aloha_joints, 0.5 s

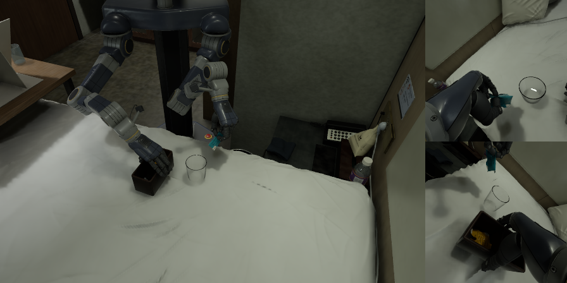R joints 21 68 -61 69 76 -73 -29, 581 -27 707, 0 1 -100, 40 92 1, 96, tips 15 -11 123, 21 105 124, 4 104 125, -13 103 122, -28 101 104. L joints -38 55 45 108 -42 -99 6, 533 203 787, 14 -21 -97, -83 -56 0, 0, tips 17 -35 106, 19 -53 109, 7 -44 67, -10 -41 59, -22 -40 54. Torso joints 322. Base. Camera 1294 149 1481, -73 3 -68, 3 100 1
[-0.664, 0.966, 0.788, 1.879, -0.729, -1.733, 0.110, 0.00, 0.017, -0.035, 0.106, 0.019, -0.053, 0.109, 0.007, -0.044, 0.067, -0.010, -0.041, 0.059, -0.022, -0.040, 0.054, 0.368, 1.182, -1.067, 1.204, 1.319, -1.276, -0.507, 1.00, 0.015, -0.011, 0.123, 0.021, 0.105, 0.124, 0.004, 0.104, 0.125, -0.013, 0.103, 0.122, -0.028, 0.101, 0.104, 0.322, 0.000, 0.000, 0.000]

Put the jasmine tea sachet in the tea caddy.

[-0.724, 0.986, 0.718, 1.804, -0.820, -1.735, 0.190, 0.00, 0.018, -0.039, 0.105, 0.020, -0.049, 0.106, 0.007, -0.044, 0.066, -0.010, -0.041, 0.059, -0.021, -0.041, 0.053, 0.436, 1.303, -1.008, 1.193, 1.389, -1.378, -0.480, 1.00, 0.015, -0.010, 0.123, 0.021, 0.103, 0.125, 0.004, 0.103, 0.126, -0.013, 0.104, 0.122, -0.028, 0.103, 0.103, 0.321, 0.000, 0.000, 0.000]
